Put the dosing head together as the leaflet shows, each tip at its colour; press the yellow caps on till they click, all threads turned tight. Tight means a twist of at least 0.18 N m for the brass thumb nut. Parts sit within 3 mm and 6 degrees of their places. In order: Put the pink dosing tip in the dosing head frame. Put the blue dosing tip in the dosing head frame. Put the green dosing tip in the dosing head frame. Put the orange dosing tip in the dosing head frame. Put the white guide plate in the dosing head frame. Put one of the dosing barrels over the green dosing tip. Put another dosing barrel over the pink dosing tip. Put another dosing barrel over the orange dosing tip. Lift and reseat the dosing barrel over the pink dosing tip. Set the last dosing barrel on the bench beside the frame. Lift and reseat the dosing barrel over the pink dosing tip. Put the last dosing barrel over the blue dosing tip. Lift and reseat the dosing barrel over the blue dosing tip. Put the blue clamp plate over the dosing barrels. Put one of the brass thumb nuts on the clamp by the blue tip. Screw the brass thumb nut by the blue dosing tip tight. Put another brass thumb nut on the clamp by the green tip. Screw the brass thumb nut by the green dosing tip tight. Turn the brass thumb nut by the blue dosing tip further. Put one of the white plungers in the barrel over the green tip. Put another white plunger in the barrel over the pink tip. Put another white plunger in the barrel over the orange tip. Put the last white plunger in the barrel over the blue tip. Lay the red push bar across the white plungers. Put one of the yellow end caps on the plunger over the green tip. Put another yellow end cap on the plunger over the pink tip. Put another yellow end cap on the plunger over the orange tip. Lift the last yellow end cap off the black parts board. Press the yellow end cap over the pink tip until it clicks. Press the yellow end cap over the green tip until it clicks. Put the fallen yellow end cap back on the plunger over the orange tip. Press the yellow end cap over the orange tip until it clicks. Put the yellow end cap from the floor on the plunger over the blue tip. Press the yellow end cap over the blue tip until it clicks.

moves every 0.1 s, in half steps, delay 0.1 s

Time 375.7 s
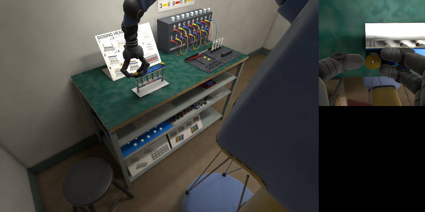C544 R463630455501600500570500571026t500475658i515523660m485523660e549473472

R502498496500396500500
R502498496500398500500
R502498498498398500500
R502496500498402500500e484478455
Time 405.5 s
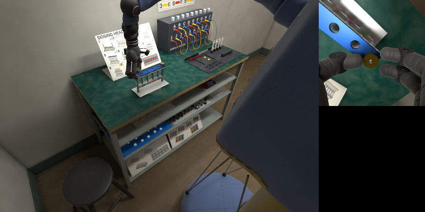C544 R464630456501600500492500400026t500474658i515523660m485524660e555500496

R498496498500414502500e493472482
R500498496500450502500
R500496496500484500500
R500498498
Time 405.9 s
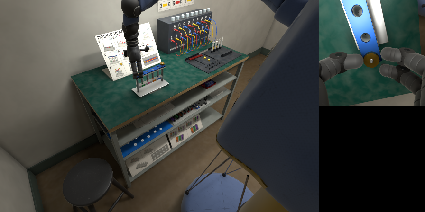C544 R463630456500600499533499406026t500475659i515523660m485524660e555496494

hold
Rt500505500i500496501m500495500
R500498498
R498500500500502500500t500500499i500495500m500495500
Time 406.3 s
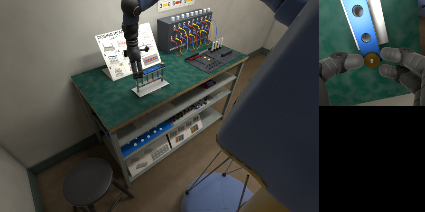C544 R463630456500600499532499405021t500477659i515520660m485521660e555496494

R498500500500504500500t500498500i500495500m500495500
R500498498502508500500t500498500i500498500m500495500
R500498498502524500500i500500499m500498500
R500498498500538500500t500507497i500495497m500496497
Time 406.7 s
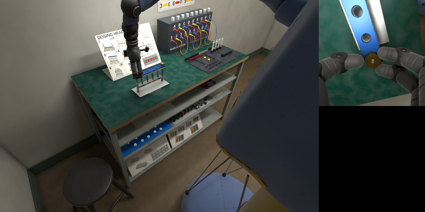C544 R463631456500600500523500403019t500476659i515518660m485517661e555497494

R500498500500546500500t500513494i500490495m500492495
R500498498500550500500t500516492i500487494m500488493e501520510
R500498498500552500500t500513493
R500496496502550500500t500513493i500486494m500487494
